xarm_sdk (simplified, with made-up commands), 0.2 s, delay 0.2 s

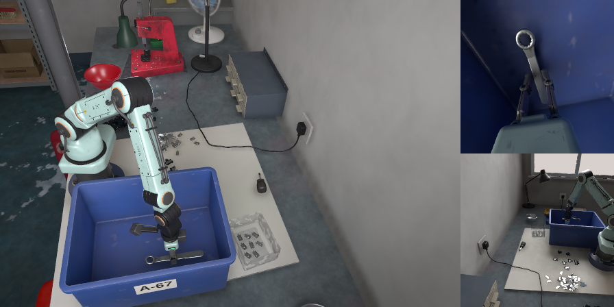R 263 -241 38, 0 0 -100, -17 98 0, 16. Camera 354 -654 858, 6 70 -71, 100 -2 7
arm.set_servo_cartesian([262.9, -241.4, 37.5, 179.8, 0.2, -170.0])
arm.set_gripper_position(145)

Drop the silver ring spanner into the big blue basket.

arm.set_servo_cartesian([263.4, -241.9, 24.6, 180.1, -0.1, -170.0])
arm.set_gripper_position(488)
